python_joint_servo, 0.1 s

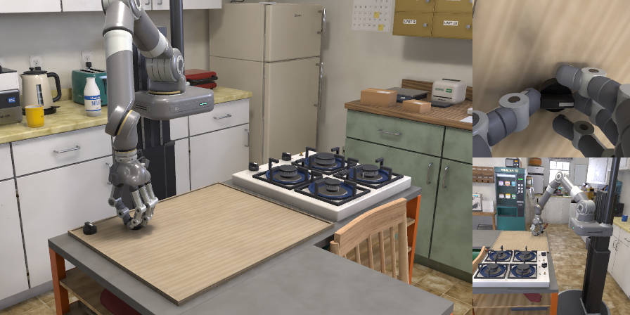R joints 61 50 15 99 -26 37 -67, 443 -419 39, 5 2 -100, 93 35 6, 30, tips 0 -22 175, 30 13 175, 0 31 179, -30 13 175. Torso joints 869. Base. Camera 1625 -1164 645, -68 67 -30, 70 71 0
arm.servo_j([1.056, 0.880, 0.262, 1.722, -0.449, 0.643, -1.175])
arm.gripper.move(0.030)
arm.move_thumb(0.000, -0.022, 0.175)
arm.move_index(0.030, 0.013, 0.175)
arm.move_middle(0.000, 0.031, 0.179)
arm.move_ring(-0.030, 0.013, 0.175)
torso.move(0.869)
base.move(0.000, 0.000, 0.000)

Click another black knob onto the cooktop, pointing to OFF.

arm.servo_j([1.059, 0.848, 0.269, 1.735, -0.447, 0.665, -1.182])
arm.gripper.move(0.015)
arm.move_thumb(0.000, -0.007, 0.169)
arm.move_index(0.030, 0.011, 0.175)
arm.move_middle(0.000, 0.008, 0.173)
arm.move_ring(-0.030, 0.011, 0.175)
